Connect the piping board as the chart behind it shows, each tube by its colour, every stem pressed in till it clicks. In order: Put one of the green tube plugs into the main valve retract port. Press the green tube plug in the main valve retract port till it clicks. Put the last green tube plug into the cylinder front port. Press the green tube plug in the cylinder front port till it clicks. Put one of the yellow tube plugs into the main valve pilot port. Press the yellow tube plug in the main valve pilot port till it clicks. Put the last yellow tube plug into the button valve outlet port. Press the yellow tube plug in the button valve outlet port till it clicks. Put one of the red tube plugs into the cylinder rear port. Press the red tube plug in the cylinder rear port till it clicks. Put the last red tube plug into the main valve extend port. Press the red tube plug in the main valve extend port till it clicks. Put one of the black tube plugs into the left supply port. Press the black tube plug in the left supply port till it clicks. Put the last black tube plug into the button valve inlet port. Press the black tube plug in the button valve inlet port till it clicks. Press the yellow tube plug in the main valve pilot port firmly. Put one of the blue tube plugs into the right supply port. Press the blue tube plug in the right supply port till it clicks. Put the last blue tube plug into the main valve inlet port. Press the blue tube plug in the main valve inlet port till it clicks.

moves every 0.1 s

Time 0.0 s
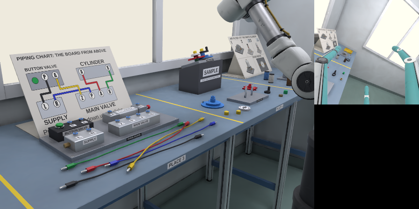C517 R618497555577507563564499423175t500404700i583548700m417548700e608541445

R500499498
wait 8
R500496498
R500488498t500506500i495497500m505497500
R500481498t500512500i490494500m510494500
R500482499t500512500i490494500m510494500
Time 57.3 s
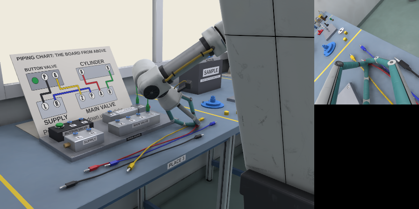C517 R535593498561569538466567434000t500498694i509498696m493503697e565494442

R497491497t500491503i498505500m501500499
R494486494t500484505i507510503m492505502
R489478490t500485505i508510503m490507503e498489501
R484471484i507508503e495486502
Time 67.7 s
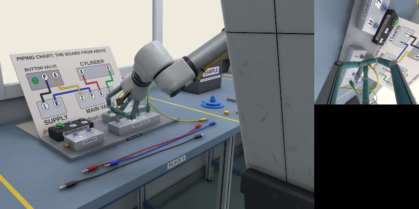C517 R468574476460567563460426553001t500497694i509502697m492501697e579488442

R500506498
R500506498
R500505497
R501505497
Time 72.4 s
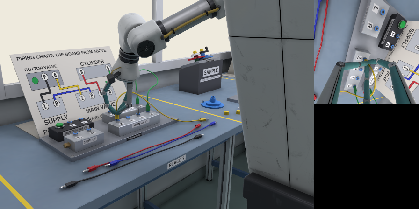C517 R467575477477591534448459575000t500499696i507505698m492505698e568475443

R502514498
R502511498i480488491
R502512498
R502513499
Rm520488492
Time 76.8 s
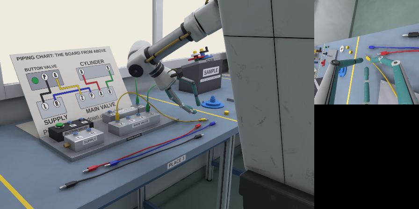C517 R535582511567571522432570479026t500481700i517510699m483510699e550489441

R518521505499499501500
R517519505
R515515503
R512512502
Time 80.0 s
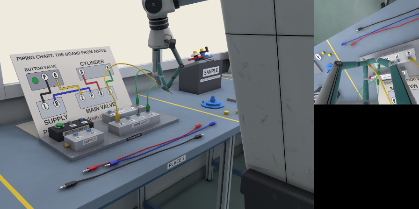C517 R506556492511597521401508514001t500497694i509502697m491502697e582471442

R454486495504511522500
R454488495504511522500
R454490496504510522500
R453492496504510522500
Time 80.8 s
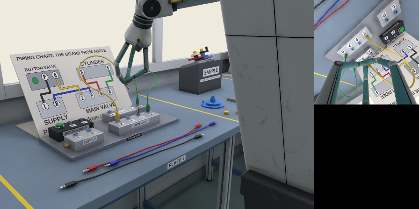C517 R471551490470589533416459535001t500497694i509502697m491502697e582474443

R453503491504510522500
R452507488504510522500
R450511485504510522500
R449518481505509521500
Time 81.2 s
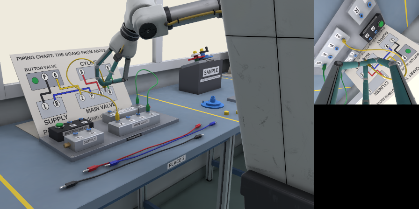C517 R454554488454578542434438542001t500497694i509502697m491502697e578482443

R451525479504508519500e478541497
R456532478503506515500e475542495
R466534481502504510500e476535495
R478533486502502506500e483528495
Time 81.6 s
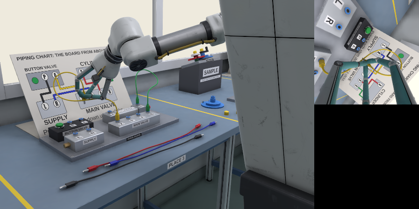C517 R439564482445569547447428545001t500497694i509502697m491502697e569495442

R488528491e490522495
R495522495t500512496i475489489m525489489
R498514497
hold
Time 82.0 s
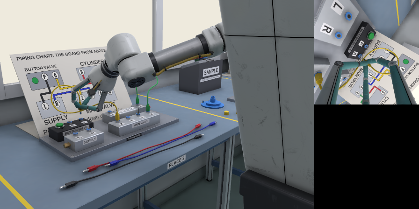C517 R437571480444568548449426544001t500497694i509502697m491502697e566501440

hold
hold
Rt500512496i474488488m526488488
hold
hold
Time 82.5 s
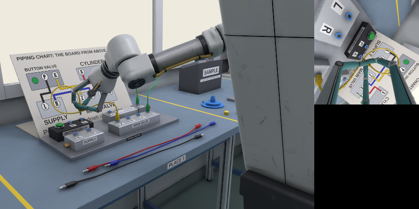C517 R437571480444567548449426544001t500498695i509502698m491502698e566502440

Rt500513495i473488487m527488487
R500501499
R500503499
R500505499
R500505499
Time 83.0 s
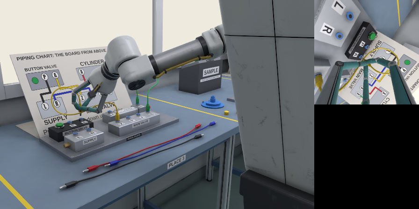C517 R437573481444567548449426544000t500498695i509502698m491502698e566502440

R500505498
R500505498
R500506498
R500506498
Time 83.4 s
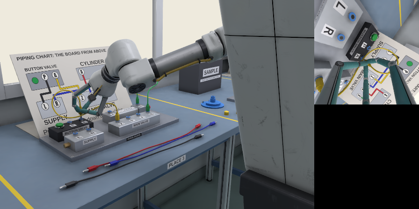C517 R437575480444568548449426544000t500498695i509502698m491502698e566504440

R501506498
R501505498
R501506498
R501506498
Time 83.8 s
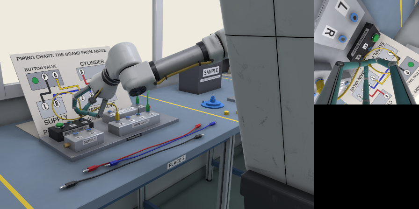C517 R437576480444567548449426544000t500499694i509503698m491503698e566505439

R501506499
R500505499
R500503499
hold
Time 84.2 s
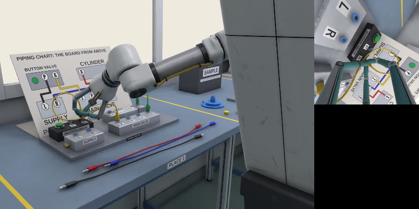C517 R437577480444567548449426544000t500500694i509503698m491503698e566506439

hold
R501501498t500510496i475487488m525487488
R500499499499500499500t500501500i485493494m515493494
R499495501495501494500t500490504i499501500m501501500
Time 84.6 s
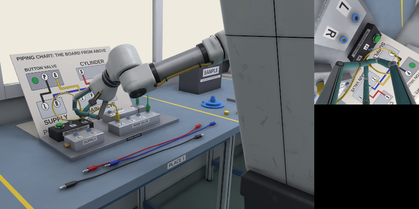C517 R437577480444567548449426544000t500500694i509503698m491503698e566506439

R496492502490501488500t500485505i505505501m496505501e477470506
R494489503486500483500t500487504m495505502e467460506
R493487504484500481500t500494501i504505501m495505501e460458503
R494487503484500481500t500499500i502504501e456463499
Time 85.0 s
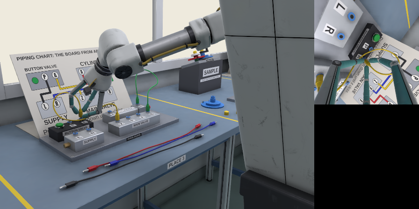C517 R437576481456581539439441553019t500484700i514508699m487508700e557495441

R494487502484500482500i500501500m500501500
R496490499489500487500i499499500m501499500
R497493498493500492500
R500497497
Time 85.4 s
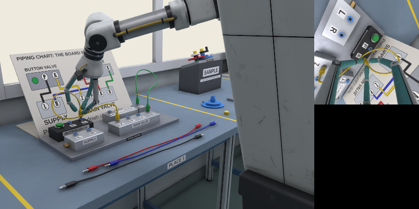C517 R436574481470592526431460560019t500484699i513508700m487508699e545487440

hold
hold
hold
hold
Rt500505500i496497500m504497500
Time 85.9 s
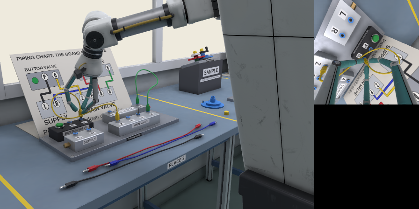C517 R436574481471592525430462560018t500485699i513508700m487508699e544487439

hold
Rt500505500i495497500m504497500
Rt500505500i495497500m504498500
Rt500505500i495497500m505498500
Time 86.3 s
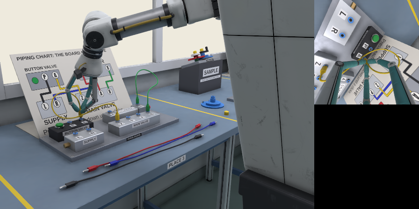C517 R436574481471592525430461560006t500492700i508505700m491505700e544487439

Rt500505500i500500499m501500500
R500502499t500506498i491495496m509495496
R500505499t500510496i485492494m514492494
R500507499t500507497i488493496m511493496
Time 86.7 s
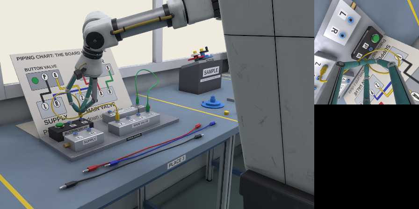C517 R436574481471592525430461560002t500495699i507504699m492505700e544487439

R500509499
R500512499t500505498i488493495m512493495
R500513499500500500500t500506498i486492494m514492494
R500513499t500507498i485491494m515491494
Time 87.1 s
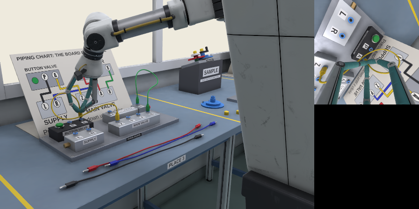C517 R436574481470592526431461560001t500497697i507504699m492505700e544488439

R501514499t500507498i484490494m516490494
R501514499t500508498i482490493m518489493
R501515499t500509497i481489492m519488492
R500515499t500510496i480488491m520487491
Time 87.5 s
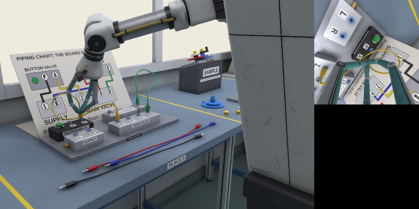C517 R436576481470592526431460560000t500498697i507504699m492505699e545489439

R500515499t500511495i478487490m521486490
R501512498500500499500t500512495m522486490
R501513498
R501515498
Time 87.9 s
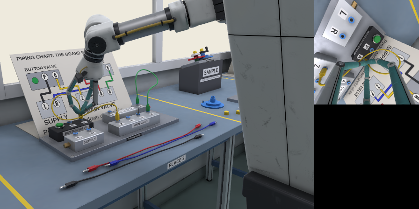C517 R436576481470591527431460560000t500498697i507504699m492505699e545489439

hold
R502516498500500499500
hold
R502517498
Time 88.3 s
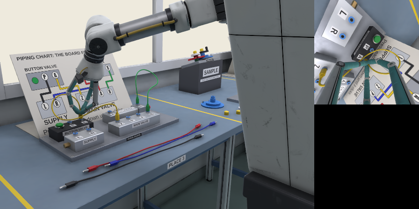C517 R436576481469591528431459559000t500498697i507504699m492506699e545489439

R502517498500501498500
hold
hold
R502517498
hold
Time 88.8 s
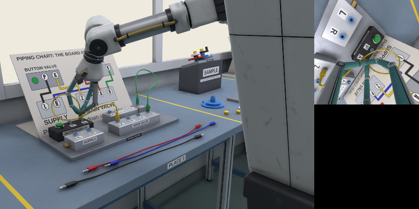C517 R436576481469591529431458559000t500498697i507505699m492506699e545490439

hold
R503517498499500498500
hold
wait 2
R500498499499500498500t500509497i480488491m520487491
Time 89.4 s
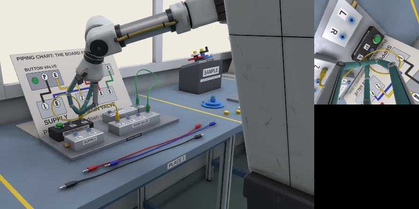C517 R436576481469591529431458559000t500499697i507505699m492506699e545490439

R502495499t500498500i492494496m509493496
R502492498t500486502i505502499m496501499
R505487496t500483502i510506500m492505500
R510477492t500487502i510507501m491506500
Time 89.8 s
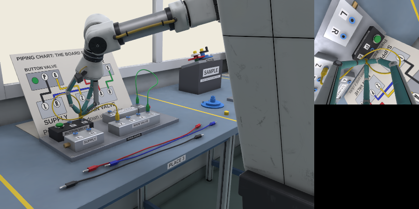C517 R437575480471591528431459560014t500486698i511506698m489507699e546488440

R517468491i506504501m494503501
R530461489500499499500i501501501m499501501e534478508
R545459490500497497500e543475509
R554463492500490490500i499499500
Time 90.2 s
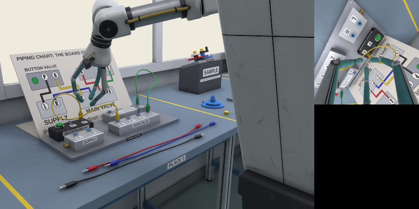C517 R446563478471591528430460559026t500481699i517510700m483510700e557482442

R557472495501482483500
R553481498501476478500
R548488500501473475500
R546494501501472474500
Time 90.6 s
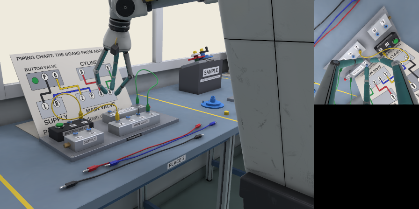C517 R465556477485596525411476539025t500481699i516509700m484510700e566474443

R545497502501472474500e502486499
R545500503502472474500e502489499
R545502503502472474500e500490500
R544505503502472474500
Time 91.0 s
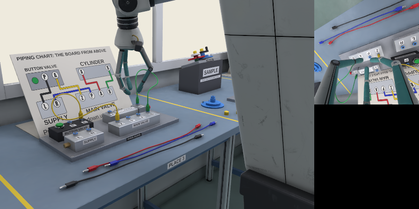C517 R480556478503597524401500511025t500481699i516509700m484510700e567470443

R544507504502473474500
R544509505502473474500
R544510505502473475500
R544513504502472475500
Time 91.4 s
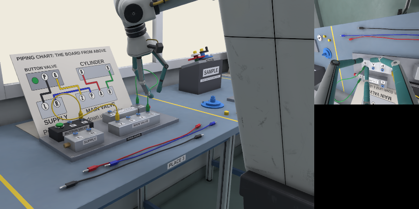C517 R496558480522593531406529480025t500481699i516509700m484510700e569469443

R543516504502472475500e507501501
R543519504502472474500e506503500
R542520505502473474500
R543526506502474475500
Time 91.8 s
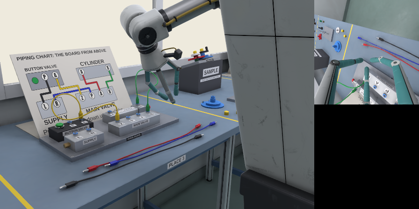C517 R513564484537582544434557451025t500481699i516509700m484510700e571470443

R544530507502475477500e517525501
R540533507502480482500e522530500
R533532507501487488500e522533499
R522528506501493494500e517528498
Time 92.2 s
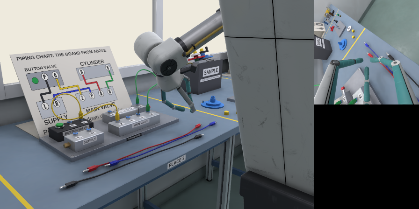C517 R527574487543572555462569439025t500481699i516509700m484510700e577478443

R514524504e508519499
R507516502e504512499
hold
hold
